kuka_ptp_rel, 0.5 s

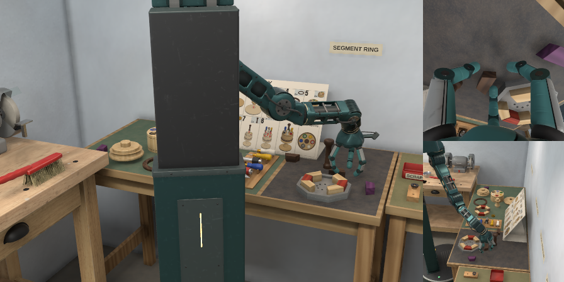R joints 75 44 42 33 -60 123, 280 -534 35, 0 0 -100, -89 46 0, 58, tips 0 -38 153, 32 18 153, -32 19 153. Torso joints 710. Base. Camera -1321 22 760, 94 -4 -35, -6 -100 -2

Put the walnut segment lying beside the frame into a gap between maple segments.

PTP_REL {A1 -1.20, A2 -5.69, A3 17.47, A4 -3.38, A5 -9.46, A6 7.86}
